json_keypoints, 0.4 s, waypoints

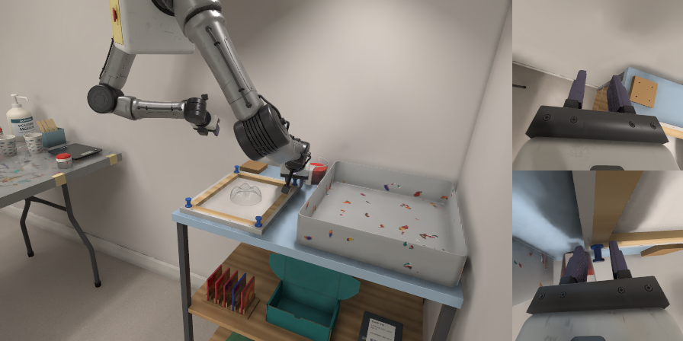R 435 -152 40, 33 45 -83, -80 60 1, 36. L 242 187 154, 53 58 -61, 74 -67 0, 36. Base. Camera -182 -1059 518, 42 83 -38, 90 -44 3
{"right": {"points": [394.8, -205.7, 139.7, 457.3, -169.2, 39.9, 412.3, -135.0, 40.2]}, "left": {"points": [178.1, 116.6, 227.6, 262.5, 167.9, 153.9, 220.9, 205.4, 153.7]}, "base": [0.0, 0.0, 0.000]}

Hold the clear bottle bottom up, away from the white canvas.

{"right": {"points": [390.4, -207.1, 174.6, 452.1, -168.9, 74.9, 407.2, -134.8, 76.2]}, "left": {"points": [178.0, 116.6, 227.4, 262.5, 167.9, 153.7, 220.9, 205.4, 153.5]}, "base": [-0.1, 0.1, 0.000]}
